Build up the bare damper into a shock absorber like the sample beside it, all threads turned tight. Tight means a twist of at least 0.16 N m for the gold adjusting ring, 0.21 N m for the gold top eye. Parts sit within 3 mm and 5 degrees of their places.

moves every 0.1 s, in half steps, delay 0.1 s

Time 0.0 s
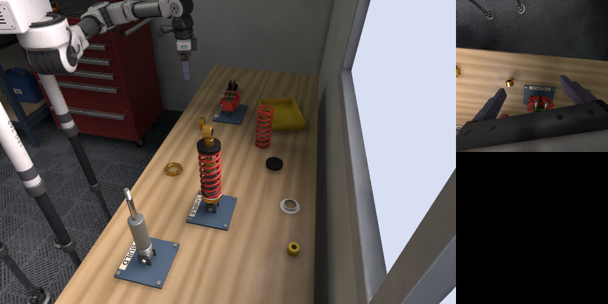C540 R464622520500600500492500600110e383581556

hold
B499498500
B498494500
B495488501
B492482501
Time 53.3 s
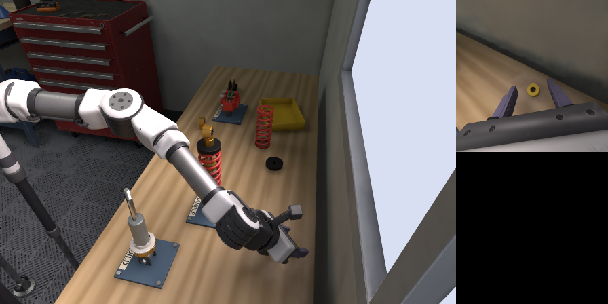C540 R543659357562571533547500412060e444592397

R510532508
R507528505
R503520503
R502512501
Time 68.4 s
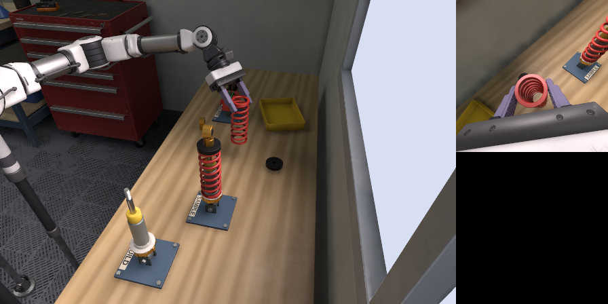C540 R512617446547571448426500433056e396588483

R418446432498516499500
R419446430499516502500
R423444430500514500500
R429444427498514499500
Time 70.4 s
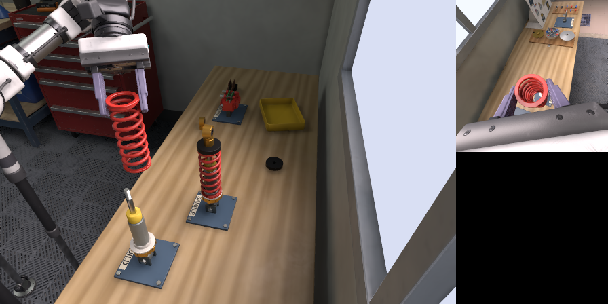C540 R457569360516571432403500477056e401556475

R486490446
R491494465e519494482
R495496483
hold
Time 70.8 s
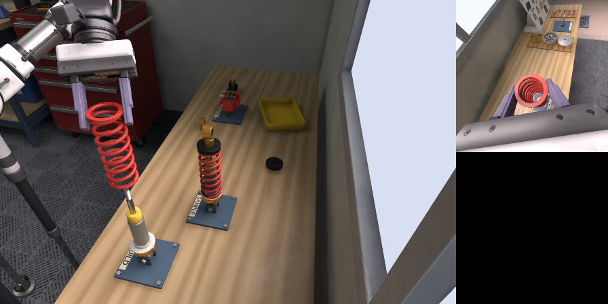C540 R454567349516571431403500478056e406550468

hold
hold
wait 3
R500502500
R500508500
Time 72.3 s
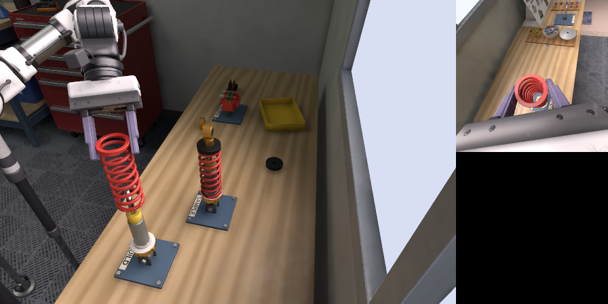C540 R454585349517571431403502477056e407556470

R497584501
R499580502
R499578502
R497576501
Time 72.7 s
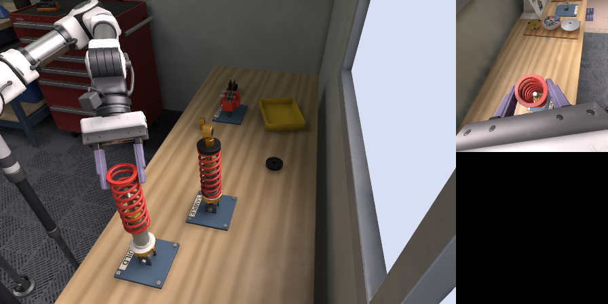C540 R454604349517571432403502477056e408563472

R497562501
R497548501
R497532501
R500522500
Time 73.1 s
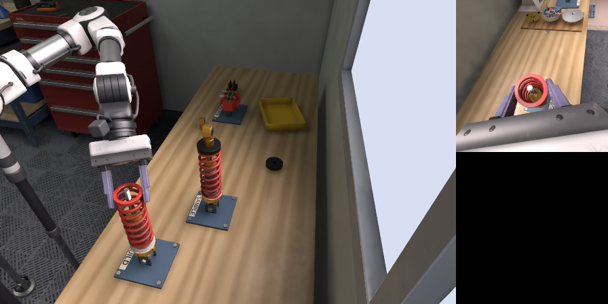C540 R454615349517571432403502477056e409566472

R500512500
R500508500
hold
hold
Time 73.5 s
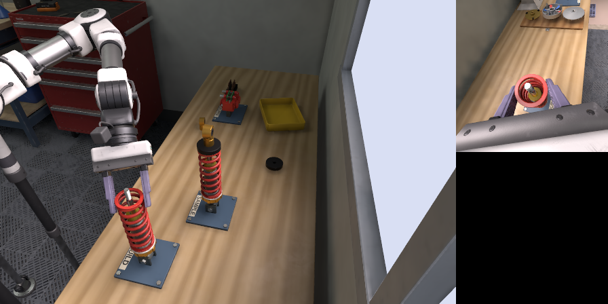C540 R454617349517571432403502477056e409567472

hold
R500498500
hold
hold
hold
R500500500500500500512
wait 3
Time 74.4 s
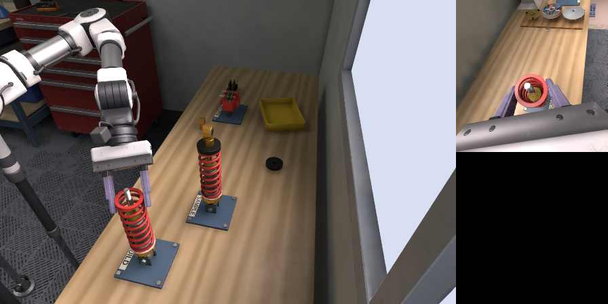C540 R454617349517571432403502477059e409567472

R500500500500500500520
R499500508
R495498519500502500500
R494500540
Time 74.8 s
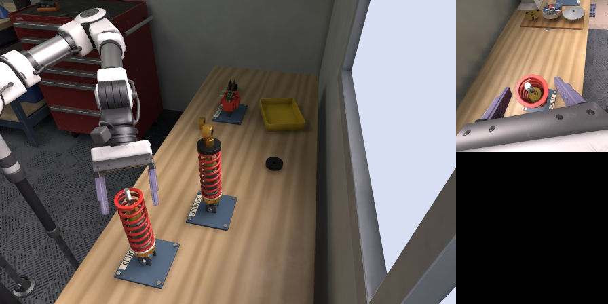C540 R454617349517571432403502477088e409567472

R494506557499502502500
R496518575499502502500
R499530589499502502500
R504548599499502502500
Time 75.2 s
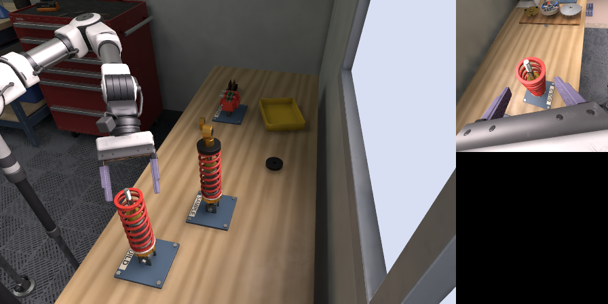C540 R453619360516571431402501479088e400573480

R509562603
R521566601
R533564597502496501500
R549556592502494501500
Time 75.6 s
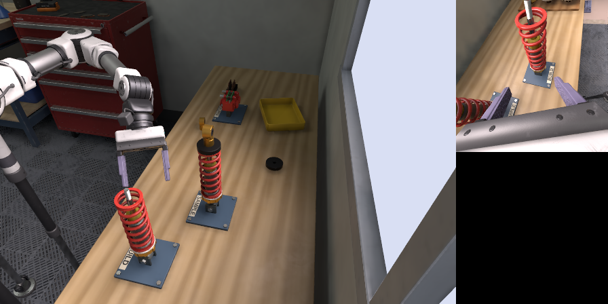C540 R455630381515571431402500480088e385586488

R563546589502490501500
R580534584500488500500
R594526581500486500500
R604520576501484498500
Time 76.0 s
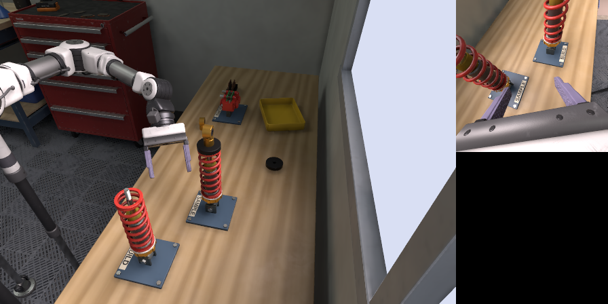C540 R467639399518571432404500474088e381594489

R607518575503482499500
R609516576503482499500
R608516578500482500500
R608516578500482500500
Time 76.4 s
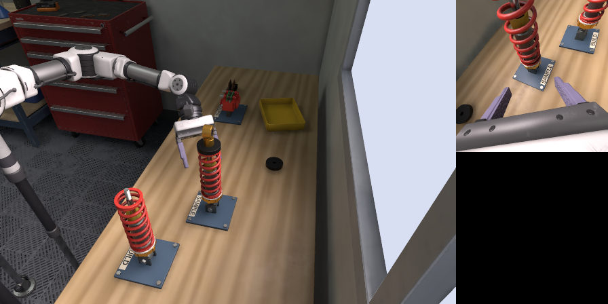C540 R488643414526571435407500463088e388598486

R609516576501482498500
R611518570503480499500
R612522562501480498500
R614526550501480498500
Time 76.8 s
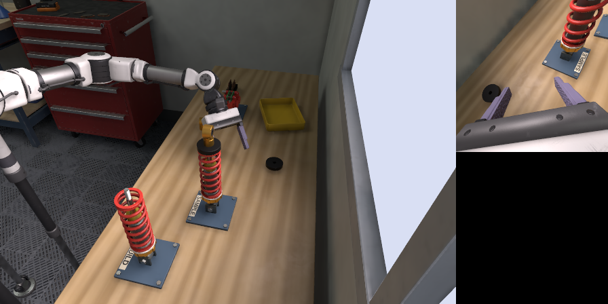C540 R509647430533571438412499452088e400600479

R612530537501478498500
R601530522503480499500
R586528510503482499500
R565520502501486498500
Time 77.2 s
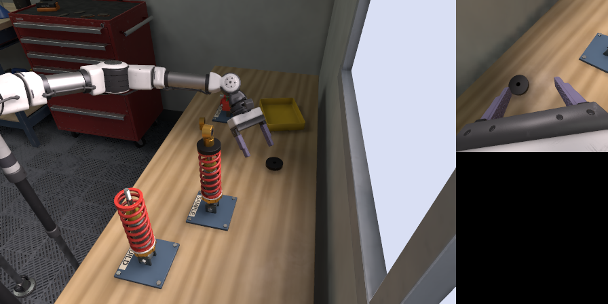C540 R530653438541571442419499441088e416602466

R545514499501490498500
R523506500
hold
hold
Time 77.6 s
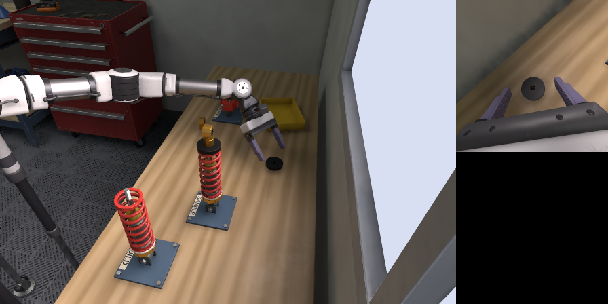C540 R540657438545571445423499436088e425603456

hold
hold
R503506497500500500489
R506514494
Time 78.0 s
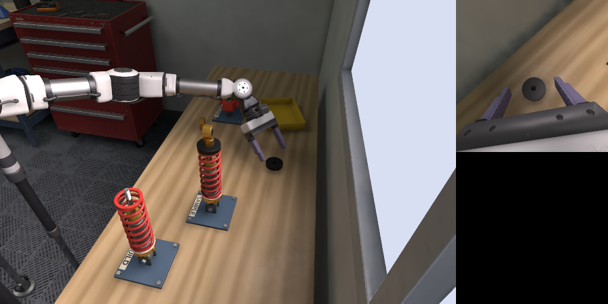C540 R540657438546571446423500436088e425603456

R510526489
R513532488500498500500
R510532489
R506528494
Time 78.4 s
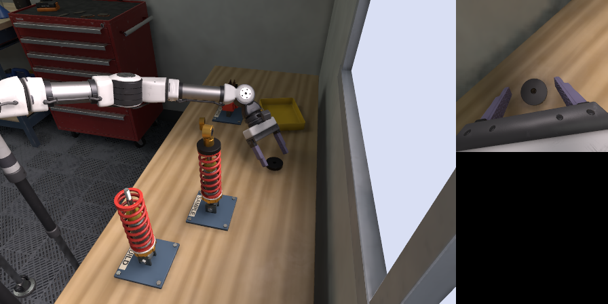C540 R542662436546571446424500435088e427605452

R503518497
R500512500
hold
hold
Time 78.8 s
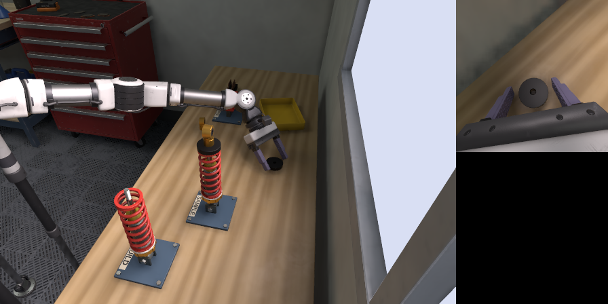C540 R543666436546571446424500435077e429607449

hold
R500500500500500500460
R500500500500500500460
R500500500500500500460
hold
R500500500500500500460
R500500500500500500460
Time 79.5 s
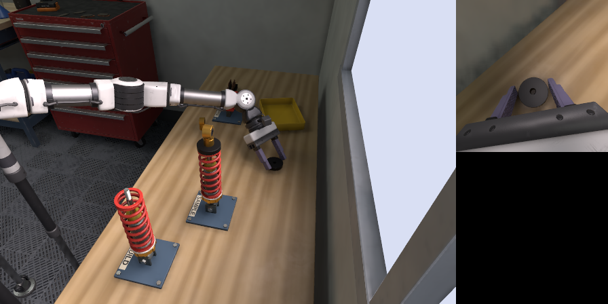C540 R543666436546571446424500435056e429607449

R500500500500500500490
R500500500500500500490
R500500500500500500490
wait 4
R500494500
R499484497
R491466495500502500500
R479450492500504500500
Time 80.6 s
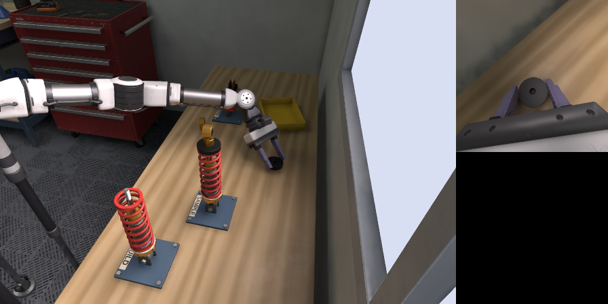C540 R543664436546571446424500435055e428606450

R466430488500506500500
R454416481500508500500
R442406477500510500500
R435402474498512499500e444448565
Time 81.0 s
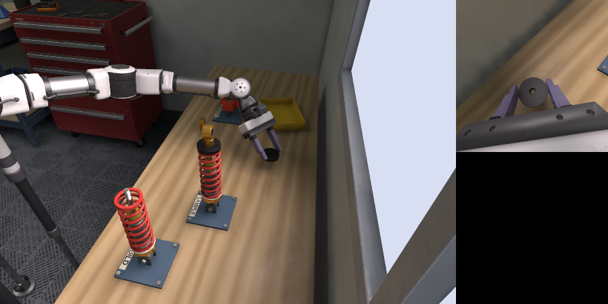C540 R537651433544571445422500438055e421601462

R432400471497514501500
R430400470499514502500
R429400468499512502500
R427402467498512499500
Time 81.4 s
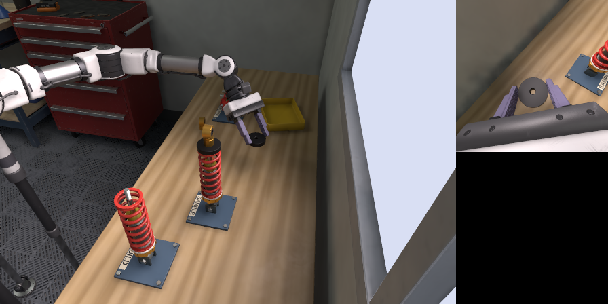C540 R523632428540571442417500444055e410590473

R425406466498512499500
R421412465500512500500
R413420460499510502500
R408430456497508501500
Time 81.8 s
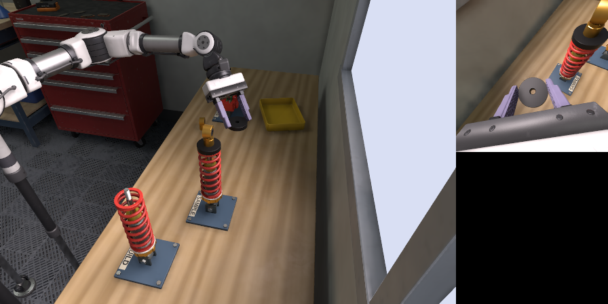C540 R508613421535571439413501451055e400581480

R402436454497508501500
R400442449498508499500
R402452441500508500500
R409460433500508500500
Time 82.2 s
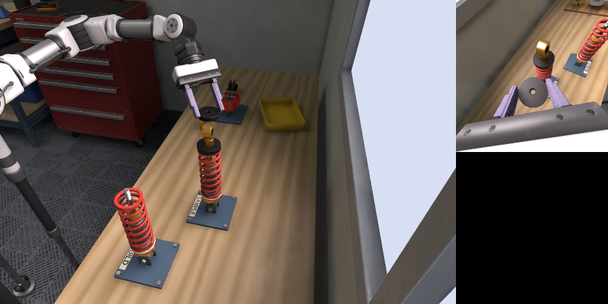C540 R489600412532571437411500455055e388574486

R422472421497510501500
R433482410497510501500e495472496
R441494398499512502500
R449504390500512500500
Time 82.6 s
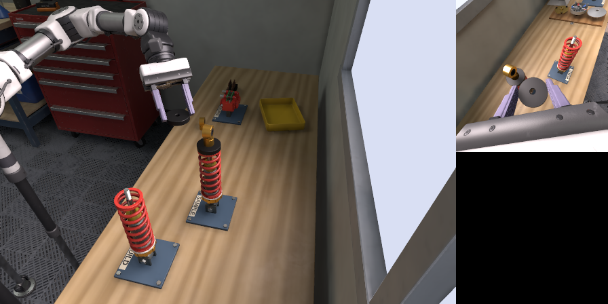C540 R472595396528571435408500460055e383568487

R454510385498514499500
R459510385498514499500
R460510388500512500500
R460510394500512500500
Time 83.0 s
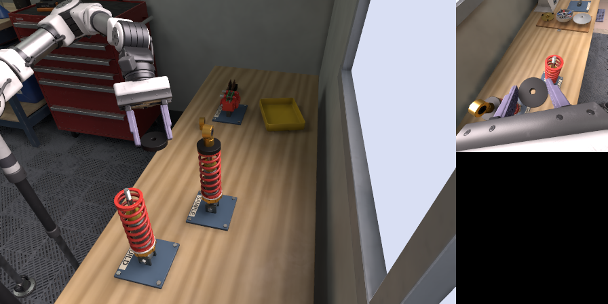C540 R463596374522571433405500469055e391563482

R463508408500510500500
R472506426500508500500
R481504448500506500500
R487502465498504499500
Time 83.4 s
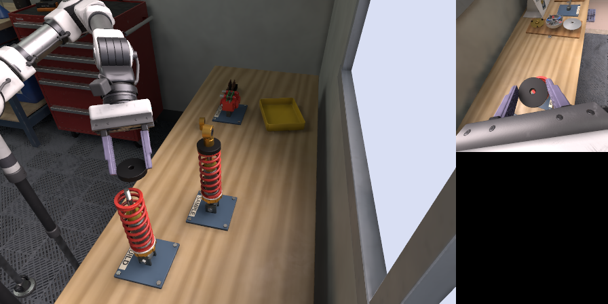C540 R455598354517571432403500476055e402556474

hold
R498500495
hold
hold
hold
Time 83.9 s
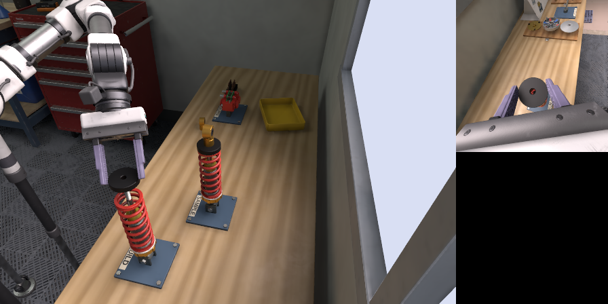C540 R454598350516570431403500477055e404555472

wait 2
R500500500
R501502498
R501506496
R499508496
R499512497
R499518497502502501500
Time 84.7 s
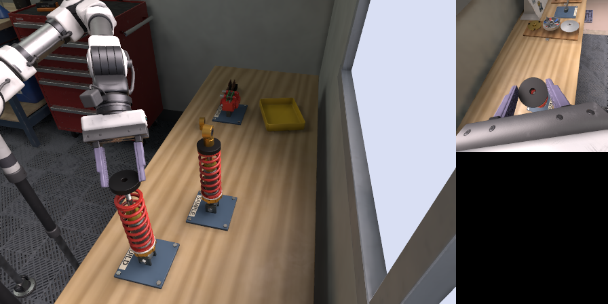C540 R454600349516570431403500477055e405555471

R500522500
R500524500
R499522502
R500524500
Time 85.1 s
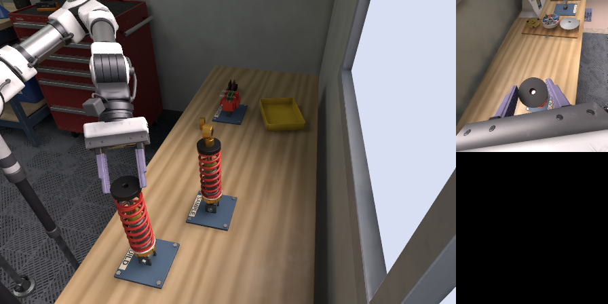C540 R454604349515571431402500478055e406556471

R500524500
R500520500
R502514501
R500508500
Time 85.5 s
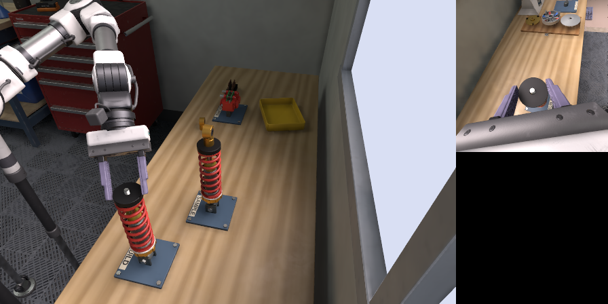C540 R454608349516571431402500478055e406557471

R502504501
hold
hold
R500500500500500500500
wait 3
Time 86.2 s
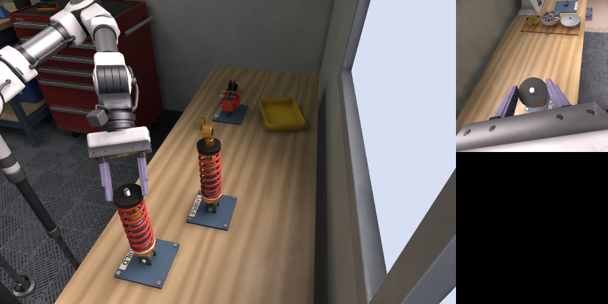C540 R454609349516571431402500478055e406558471

R500500500500500500512
hold
hold
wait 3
R501500504500500500520
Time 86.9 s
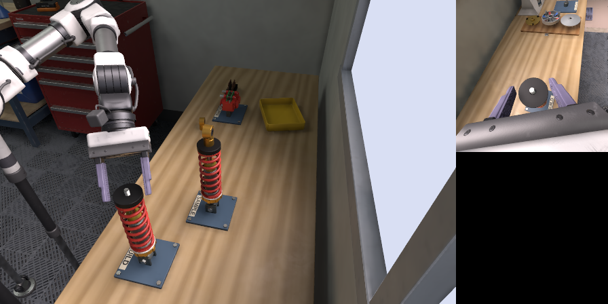C540 R454609349516571431402500478067e406558471

R497498514
R495494526502496501500
R495488538504492501500
R495480549506484502500e453480523
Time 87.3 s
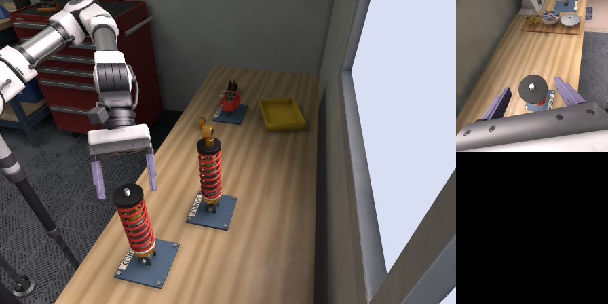C540 R453608352516571431403500477087e404558473

R496474558509474503500e448482526
R498470559513464505500e450478520
R504468555516456508500e463472508
R507468551519448511500e478468496
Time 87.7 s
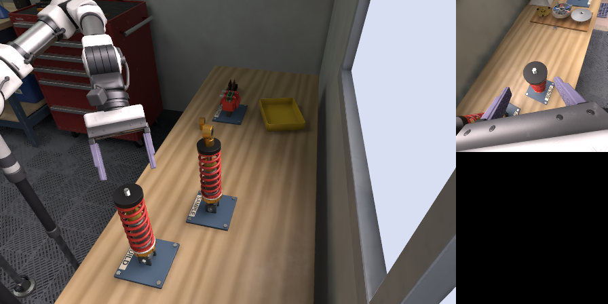C540 R453603363526575439408500461087e394554478

R511470551519444513500e496480492
R516478555518444515464e510500495
R524490564516444514500e519522501
R532508576513442516500e516526504
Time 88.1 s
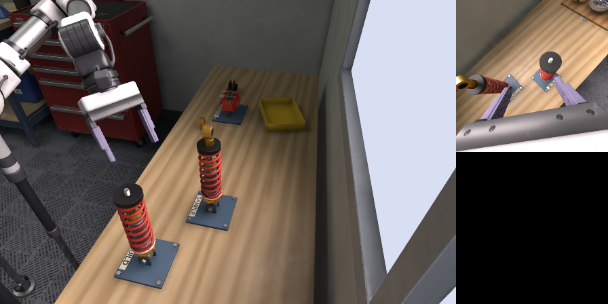C540 R454597373537584461429500430087e392551477

R540524589510440514500e501510503
R547538600507440515500e495510507
R551548606507442515500e498524512
R555554607505442515500e500526511
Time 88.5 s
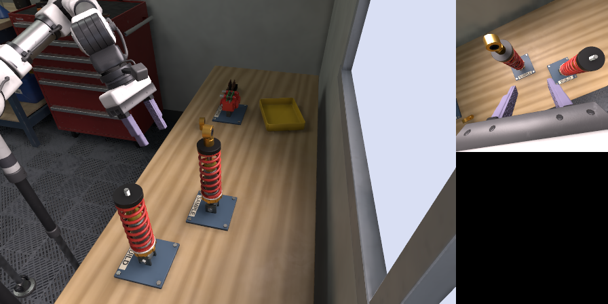C540 R462601391539591484463499407054e393554478

R556556610503442514500
R551556610503440514500
R544556612501440515500
R536556611499440515500
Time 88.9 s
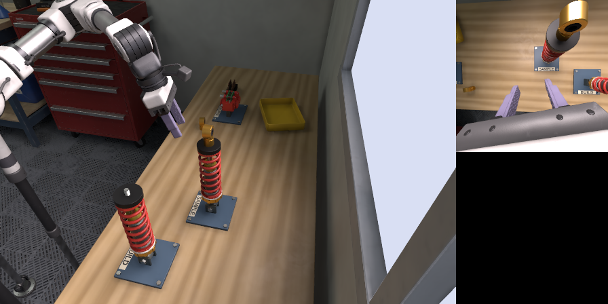C540 R473612413532595501503500400051e393558480

R525558611497440514500
R515558610496442511500
R506558611494442511500
R500558611494440511500
